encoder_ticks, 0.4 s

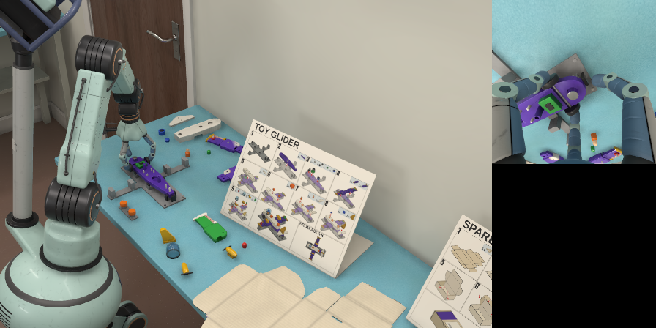R joints -43 16 115 -12 41 23, 295 291 40, 0 0 -100, 88 48 0, 73, tips 0 -47 147, 33 19 146, -41 25 147. Torso joints 157. Base. Camera -536 -1372 1300, 50 65 -57, 79 -61 0
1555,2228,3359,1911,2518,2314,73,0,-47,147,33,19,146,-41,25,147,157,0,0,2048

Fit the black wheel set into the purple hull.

1555,2228,3360,1912,2518,2313,78,0,-51,147,36,20,146,-44,27,147,157,0,0,2048
